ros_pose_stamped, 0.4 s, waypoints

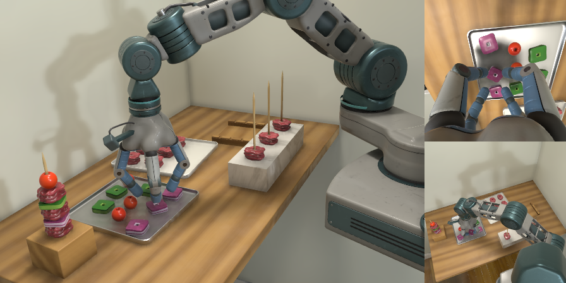R 431 368 59, 0 0 -100, 85 -53 0, 46, tips 0 -33 158, 32 0 157, 0 32 158, -32 0 157. Base. Camera -252 828 507, 68 -62 -40, -69 -72 -5
pose: {position: {x: 0.4307, y: 0.3677, z: 0.0593}, orientation: {x: -0.875, y: -0.484, z: 0.000, w: 0.000}}
gripper: {position: 0.0458}
thumb: {thumb_x: 0.0000, thumb_y: -0.0326, thumb_z: 0.1579}
index: {index_x: 0.0325, index_y: 0.0000, index_z: 0.1573}
middle: {middle_x: 0.0000, middle_y: 0.0322, middle_z: 0.1578}
ring: {ring_x: -0.0325, ring_y: 0.0000, ring_z: 0.1575}
base: {forward: 0.0000, left: 0.0000, turn_left: 0.000}

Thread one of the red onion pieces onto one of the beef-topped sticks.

pose: {position: {x: 0.4320, y: 0.3670, z: 0.0241}, orientation: {x: -0.885, y: -0.466, z: -0.001, w: 0.001}}
gripper: {position: 0.0454}
thumb: {thumb_x: 0.0000, thumb_y: -0.0328, thumb_z: 0.1579}
index: {index_x: 0.0329, index_y: 0.0000, index_z: 0.1573}
middle: {middle_x: 0.0000, middle_y: 0.0319, middle_z: 0.1578}
ring: {ring_x: -0.0329, ring_y: 0.0000, ring_z: 0.1574}
base: {forward: 0.0003, left: 0.0000, turn_left: 0.000}
